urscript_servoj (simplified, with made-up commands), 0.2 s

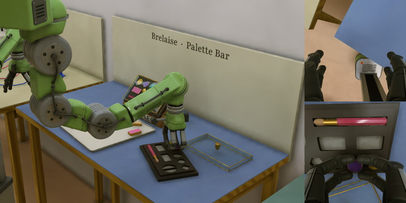R joints 43 -2 51 60 125 141 50, 410 -500 27, 0 0 -100, 84 54 0, 2, tips 19 -8 131, 18 10 131, -18 12 131, -18 -13 132. L joints 5 11 67 30 53 -139 138, 587 243 107, 0 0 -100, 0 -100 0, 126, tips 18 74 147, 18 -74 147, -18 -74 147, -18 74 147. Torso joints 755. Base. Camera -905 -784 772, 89 25 -38, 27 -96 1
right: servoj([0.7445, -0.0295, 0.8921, 1.0524, 2.1842, 2.4673, 0.8648])
right: rq_move(252)
right: set_thumb([0.019, -0.008, 0.131])
right: set_index([0.018, 0.010, 0.131])
right: set_middle([-0.018, 0.012, 0.131])
right: set_ring([-0.018, -0.013, 0.132])
left: servoj([0.0907, 0.2007, 1.1658, 0.5269, 0.9289, -2.4264, 2.4087])
left: rq_move(0)
left: set_thumb([0.018, 0.074, 0.147])
left: set_index([0.018, -0.074, 0.147])
left: set_middle([-0.018, -0.074, 0.147])
left: set_ring([-0.018, 0.074, 0.147])
set_torso([0.755])
set_base([0.000, 0.000, 0.0000])

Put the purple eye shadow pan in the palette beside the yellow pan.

right: servoj([0.7453, -0.0235, 0.8677, 1.0590, 2.2015, 2.4435, 0.8828])
right: rq_move(255)
right: set_thumb([0.018, -0.005, 0.129])
right: set_index([0.018, 0.005, 0.128])
right: set_middle([-0.018, 0.006, 0.128])
right: set_ring([-0.018, -0.007, 0.129])
left: servoj([0.0897, 0.2022, 1.1646, 0.5261, 0.9281, -2.4260, 2.4094])
